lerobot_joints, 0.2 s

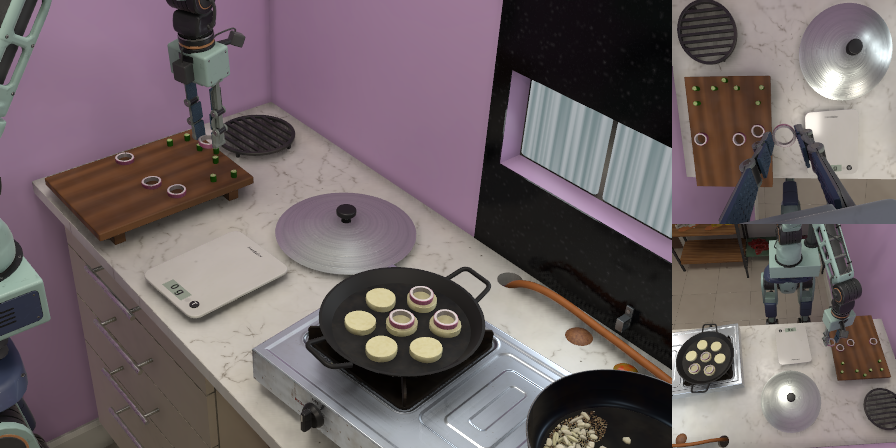R joints -8 29 12 98 -7 50 7, 530 153 213, 7 3 -100, 27 -96 -1, 38. Torso joints 444. Base. Camera -231 -1235 1101, 50 65 -57, 80 -60 2
{"j1.pos": -7.6, "j2.pos": 28.6, "j3.pos": 12.1, "j4.pos": 97.8, "j5.pos": -7.2, "j6.pos": 50.3, "j7.pos": 7.0, "grip.pos": 28, "t1.pos": 443.8, "forward.pos": 0.0, "left.pos": 0.0, "turn_left.pos": 0.0}

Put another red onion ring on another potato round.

{"j1.pos": -3.3, "j2.pos": 27.0, "j3.pos": 9.9, "j4.pos": 100.1, "j5.pos": -6.0, "j6.pos": 49.7, "j7.pos": 6.3, "grip.pos": 28, "t1.pos": 443.7, "forward.pos": -0.1, "left.pos": 0.1, "turn_left.pos": 0.0}
